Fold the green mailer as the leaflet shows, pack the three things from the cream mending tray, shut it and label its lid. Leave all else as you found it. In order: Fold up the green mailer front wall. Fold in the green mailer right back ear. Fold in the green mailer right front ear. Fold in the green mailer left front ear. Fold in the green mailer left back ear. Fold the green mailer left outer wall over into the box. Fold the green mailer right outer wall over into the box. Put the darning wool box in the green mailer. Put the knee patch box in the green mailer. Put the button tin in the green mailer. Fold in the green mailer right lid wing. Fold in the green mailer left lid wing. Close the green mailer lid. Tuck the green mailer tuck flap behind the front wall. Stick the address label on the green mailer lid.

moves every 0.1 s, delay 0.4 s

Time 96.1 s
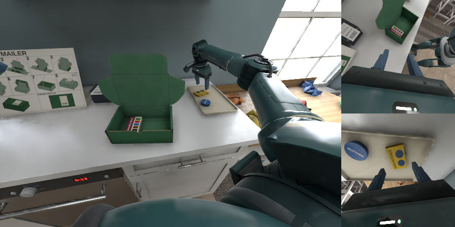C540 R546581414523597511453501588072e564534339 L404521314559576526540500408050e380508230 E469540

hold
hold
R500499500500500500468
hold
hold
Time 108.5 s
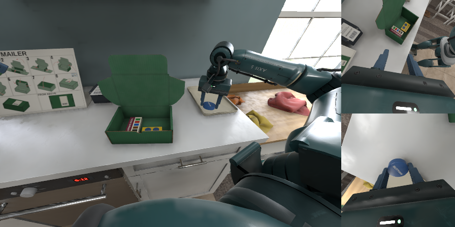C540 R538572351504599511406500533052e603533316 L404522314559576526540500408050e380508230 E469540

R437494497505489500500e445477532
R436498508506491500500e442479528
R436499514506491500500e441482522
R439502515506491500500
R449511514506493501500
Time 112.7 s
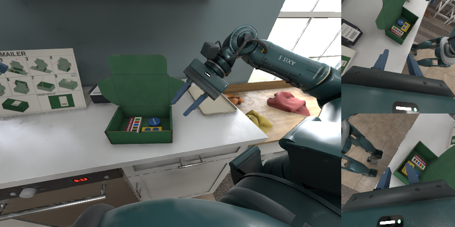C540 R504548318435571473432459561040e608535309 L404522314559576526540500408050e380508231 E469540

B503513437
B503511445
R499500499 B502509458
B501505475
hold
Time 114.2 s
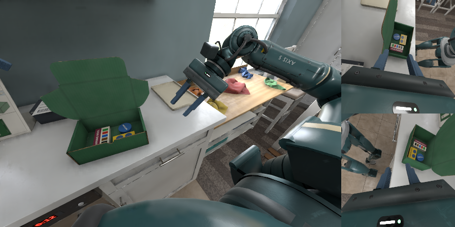C539 R504548317435571473431459560040e608535311 L405521318560576525539500408050e381507233 E469540

R488505551487507508500 L524521518
R486505560484509510500 L524525513
R482504562483512512500 L522525510500500500500
R477502560481515513500 L520522508500500500460
R471499555479519515500 L513514504500500500460
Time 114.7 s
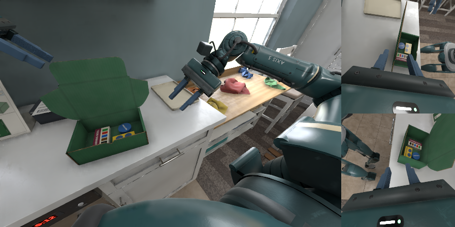C540 R501549331428562469439463570040e605535314 L417524336560576524537500407050e394508253 E469540

R466496549478522517500e483506516 L504505500500500500460
R461494543478524517500e483506514 L500501498500500500461
R459494536479523516500
R462497517486515510500
R467498499494507505500 L500500499
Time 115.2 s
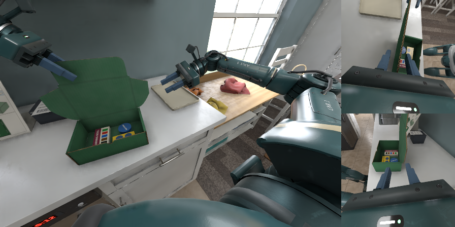C540 R488550361407529476470482594040e594538324 L426533340560577524537500407030e393511254 E469540

R480498492
R493499496
hold
hold
E508499
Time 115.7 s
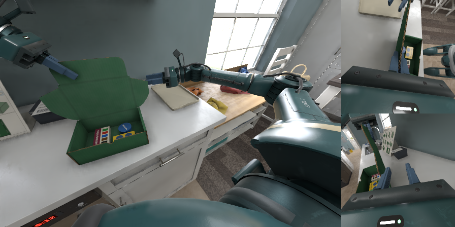C540 R471548369401511493493500600040e587541330 L426534339560577524537500407002e392511254 E469540

E532497
E565494
E594492
E606491
E597491
E568494
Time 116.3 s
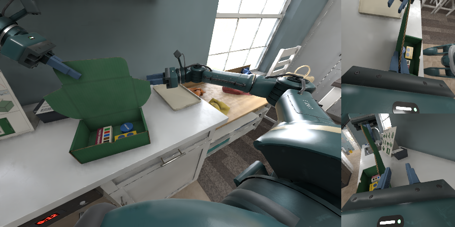C539 R475548370401511498497500600040e590541327 L430534342561577521533500406002e393511257 E472540

hold
hold
hold
hold
hold
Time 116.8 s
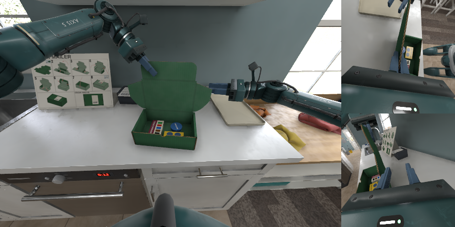C537 R546549363412511546546500589040e625542270 L493535361563577489483500401002e420512305 E501537

hold
R498500489500500500508
R495500478500498500514
R490499477500492501500
R484499482500485501500
R478500486499482500500
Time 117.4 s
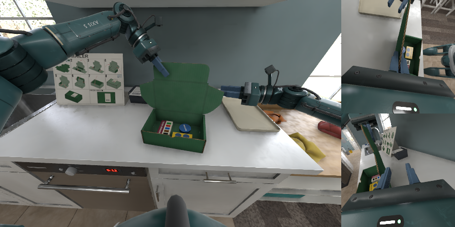C537 R550549362413511549549500587041e627542265 L496535361563577487480500402002e422512307 E502537

R474500488499483500500
R471500491500487500500e490497520
R470500494500492500500e491497517
R473501497500496500500 Le499496498
R476501500500498500490
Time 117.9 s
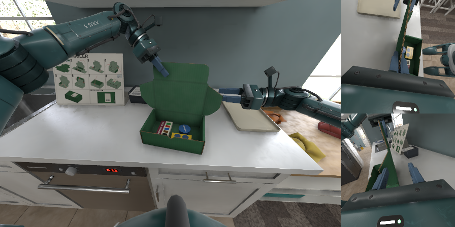C537 R543549351405511530530500595054e625543268 L496535361563577486479499402002e422512307 E502537

R479500504
R483500507
R488500508
R491500507500501500460
R494500505500501500460
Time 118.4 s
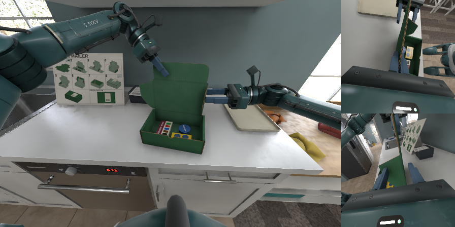C537 R530549349402510519519500598050e622542274 L496535361563577486479499402002e422511307 E502537

R497500504500500500465
R499500504
R497500502
R496500501
R496500501 L501501501501499500522
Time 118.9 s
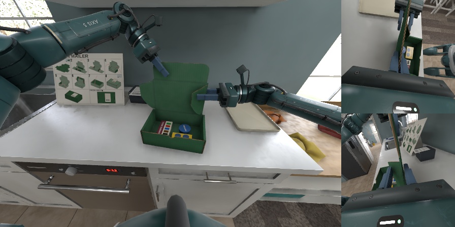C537 R524549352402510519519500598026e619543279 L496535361563577487481500402002e422511307 E502537

L502500501
L502500500500499500500
hold
L499500500
hold
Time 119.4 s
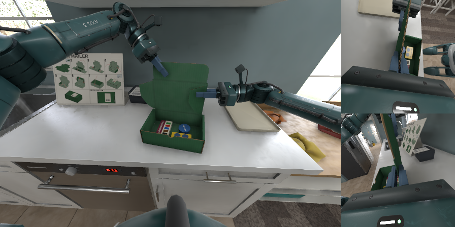C537 R523549354402510519519501598007e617543281 L496535361563577487480500402010e422511307 E502537

hold
hold
L498499501500500499500
L484499505499500496500
L468500509498500492500
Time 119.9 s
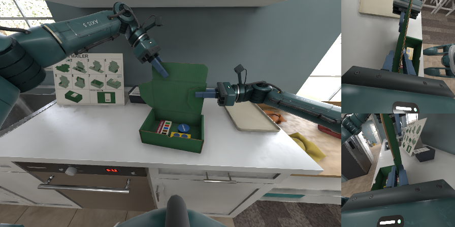C537 R523549354402510519519500598007e617543280 L496535361563577487480500402024e422511307 E502537

L457501513498499487500
L455501515498497484476
L462504520497492479500
L473508523497488475500
L481516520498485473500
L486523513499485473500
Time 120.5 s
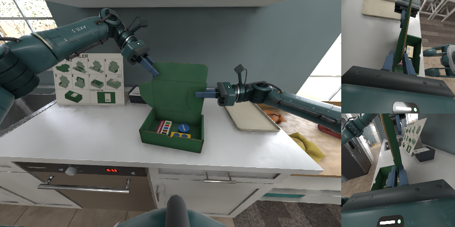C537 R523549354402510519519500598007e617543280 L482534365574566487482501402023e412519305 E502537

L493530503500488475500e468544480
L498532494501491479500e473539478
L499521483501495488500
L498508475500500496500
R500500500 L502500471500510499500
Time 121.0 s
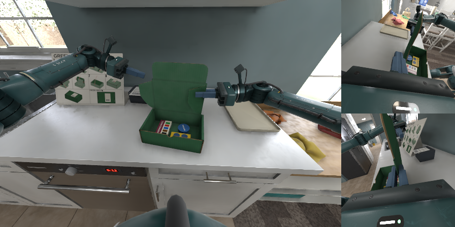C537 R523549354402510519519500598007e618543280 L470542374597525505505500400000e395540299 E502537

L508500471500518500500
L516500473500520500500
L522500476500518500500
L526500480500512501500
R499500501502502499500 L524501483502506501500
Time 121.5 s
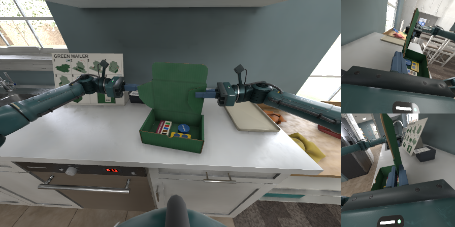C537 R523549354402510518518500598007e617543281 L470550363599510503503500400000e388547293 E502537

R498501494510502498500 L515505481511503500500
R498503486519503496500 L505510479520501500500e486503487
R496505481524502495500 L499514479525500500500e482501483
R495508480526501495500 L498516479527500500500e482504481
R495510480526500495500 L498518482527499500500
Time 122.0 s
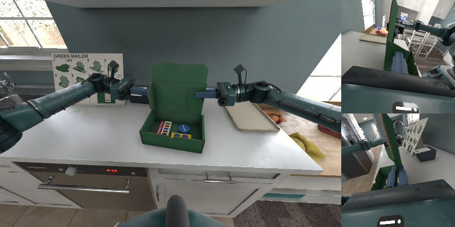C537 R523549353402510518517497598007e618543280 L480550353598511482482503402000e391548295 E502537

R495512480526500495500 L497520484526498500500
R496514481526500495500 L498521486526498499500
R496516482525500495500 L498522488526498499500
R496516484524500496500 L499522491525497499500
R497516486522499496500 L499520493522497499500
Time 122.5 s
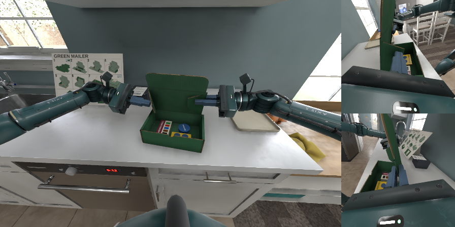C537 R521551344403510524518458589007e622547273 L480557343598516489483543412000e383550287 E502537

R498510492513499498500 L500512496513499499500
L500505499
R499501499
hold
L501500500
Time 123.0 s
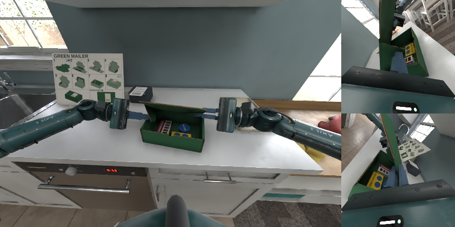C537 R520559335404507528512421561007e625555266 L479568337599516502488579439000e378556277 E502537

L497499501500499501520
L484497504500496503500
L474492506498493507540
L475484504488491512540
L484476500478491516533
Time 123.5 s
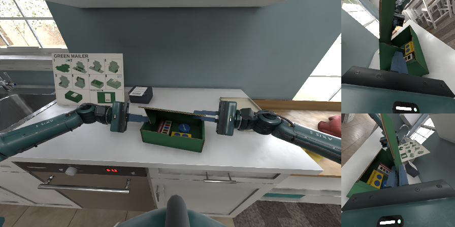C537 R520560335404507528511419557007e625556265 L478569336599516502488581442000e377557276 E502537

L492470497471492518500
L497469494467493519500e507467518
L501467493467492521500
L506466493472491523500
L515465492483491524500
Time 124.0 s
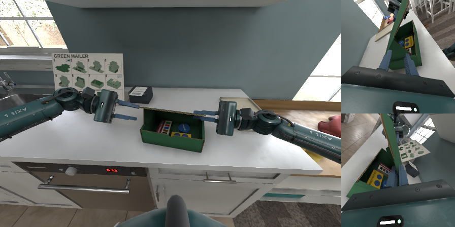C537 R520560334404507528511419557007e625556266 L468560337591540508481558421043e373544273 E502537

L525466491494493525500
L532472490503495524500e535454524
L537480492507496522500e538455520
L541490495506497517500
L544500498504498512500
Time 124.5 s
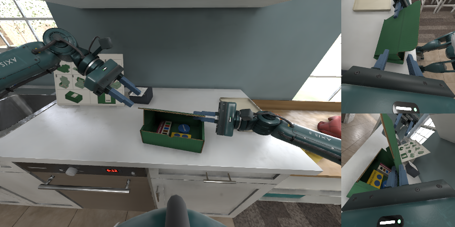C537 R520560334404507528511419557007e625556265 L474542333565576498480514403049e384525287 E502537

L544508500503498509500
L544511501502498508500
L544511500502499508500
L538512498502499507500e540488509
L520513492e519493503
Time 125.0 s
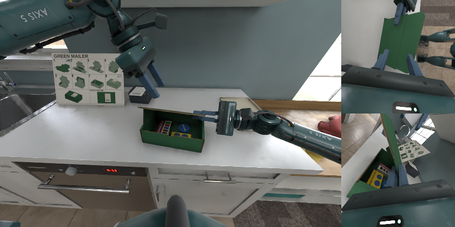C537 R519560334404507528511419557007e625556266 L495538331539592509481517403049e407507298 E502537

L504514488
L497516488502500499500
L497518490504500499500
L499520493507500498500
L499522497508500498500
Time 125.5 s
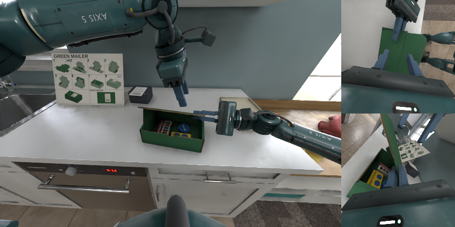C537 R519560334404506528511419557007e625556266 L510545328530595511481518404049e421503302 E502537

L500523500508500499500
L501522505509500499500
L502519512512500498500
L503516517513500497496
L504512520509500498500
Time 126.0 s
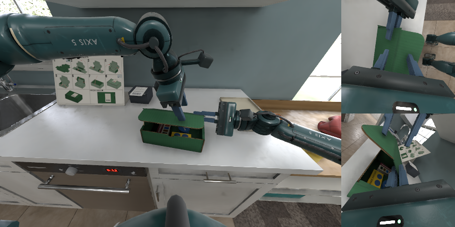C537 R520560334404507528510418557007e625556266 L509554325533592522481530406050e417504302 E502537

R499500497501499501500 L503510519506500499500
R499504495505499500500 L502511510506500499500e501501501
R499507492510498499500 L500513502507500499500
R499509491511498499500 L499513498508500499500
R499510492512498499500 L498513497508500498500
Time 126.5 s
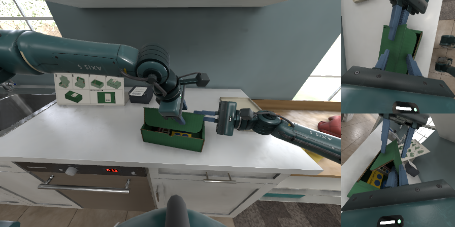C537 R520560335405507529511418556007e625556265 L511561332536586537482545413046e416507303 E502537

R499510493512498498500 L498513496507500498500
R498510494511498498500 L498512496504499500514
R499506495 L495509496497497505500
R499503497502499500510 L494506495492496508500
R500501498500499501509 L496503497494497506500
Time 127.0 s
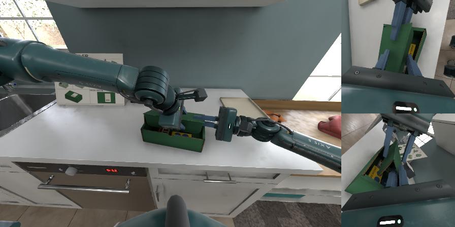C537 R520565332405504530508408539007e625561262 L510568330538580547483556419046e416508303 E502537

hold
R500500500
hold
hold
R502499499
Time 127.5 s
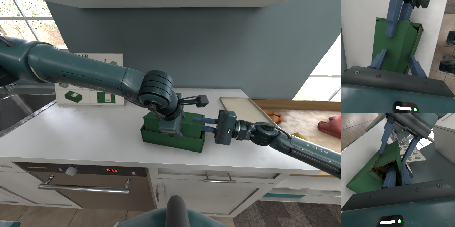C537 R519566331404503529507406534016e624563261 L509570328530585543483549414060e418506303 E502537

R511499497
R521499494e507499482
R527499493e509498477
R527499492e508496478
R527500493e508494478
R527498492497501500500 L499503499496500501500
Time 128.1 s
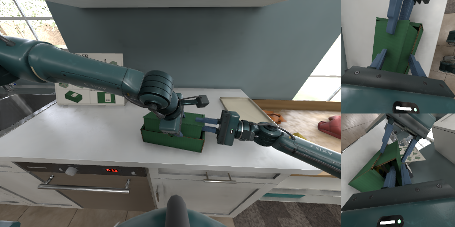C537 R524566330404503529507406533016e626563257 L509570328530585543483549415060e419506303 E502537

R528492492488504499500 L498508495487500503500
R529486490480508499500 L497512491478500505507
R531484490476510499500 L498513491474500505500
R532483489474510498500 L499513493476500505509
R529484490476509499500 L500511497483500503500e508511507
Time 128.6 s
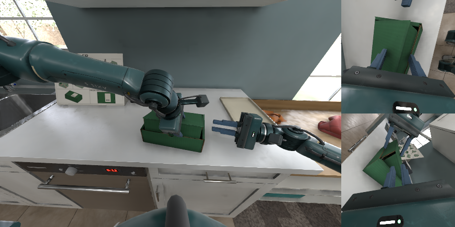C537 R539564325405506531507409540016e631555245 L508571327528589536482542411060e419507304 E502537

R524487492480507499500 L500509499490500501500
R513493495489504500500 L500505499
R504498499497501500500
hold
hold
